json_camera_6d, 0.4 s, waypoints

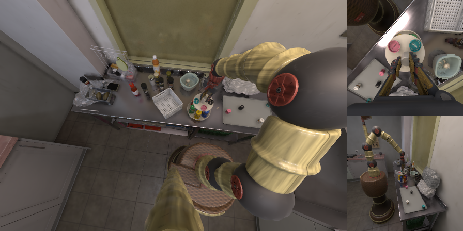R 217 -119 794, 0 37 93, -67 -70 27, 23. Base. Camera 928, 0 -36 -93
{"arm": {"position": [0.217, -0.119, 0.794], "rotation": [-0.747, 0.619, -0.245, -0.665, -0.695, 0.272], "gripper": 0.023}, "base": [0.000, 0.000, 0.000]}

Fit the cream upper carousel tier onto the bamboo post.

{"arm": {"position": [0.215, -0.120, 0.802], "rotation": [-0.750, 0.618, -0.236, -0.661, -0.701, 0.266], "gripper": 0.000}, "base": [0.000, 0.000, 0.000]}
